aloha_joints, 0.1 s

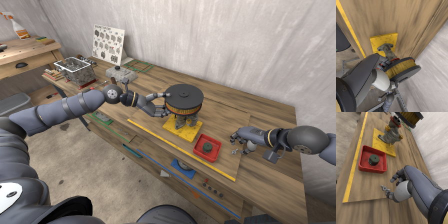R joints 101 70 -116 127 71 -39 21, 445 -206 64, 0 0 -100, 72 69 0, 17, tips 15 24 125, 15 69 125, 6 43 74, -10 40 66, -22 39 60. L joints 57 65 -63 116 112 -35 138, 518 108 196, 33 -92 20, -10 18 98, 42, tips 15 -20 124, 21 -76 125, 4 -76 125, -13 -75 122, -28 -72 109. Torso joints 647. Base. Camera 129 19 539, 67 17 -72, 24 -97 0
[0.999, 1.135, -1.106, 2.024, 1.956, -0.610, 2.408, 0.43, 0.015, -0.020, 0.124, 0.021, -0.076, 0.125, 0.004, -0.076, 0.125, -0.013, -0.075, 0.122, -0.028, -0.072, 0.109, 1.759, 1.219, -2.030, 2.214, 1.232, -0.686, 0.358, 0.18, 0.015, 0.024, 0.125, 0.015, 0.069, 0.125, 0.006, 0.043, 0.074, -0.010, 0.040, 0.066, -0.022, 0.039, 0.060, 0.647, 0.000, 0.000, 0.000]

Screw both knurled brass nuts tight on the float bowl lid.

[0.988, 1.136, -1.103, 2.026, 1.963, -0.600, 2.395, 0.28, 0.014, -0.041, 0.119, 0.021, -0.063, 0.123, 0.004, -0.068, 0.124, -0.012, -0.072, 0.121, -0.027, -0.071, 0.109, 1.760, 1.220, -2.030, 2.215, 1.231, -0.687, 0.359, 0.18, 0.015, 0.024, 0.125, 0.015, 0.069, 0.125, 0.006, 0.043, 0.074, -0.010, 0.040, 0.066, -0.021, 0.039, 0.060, 0.647, 0.000, 0.000, 0.000]
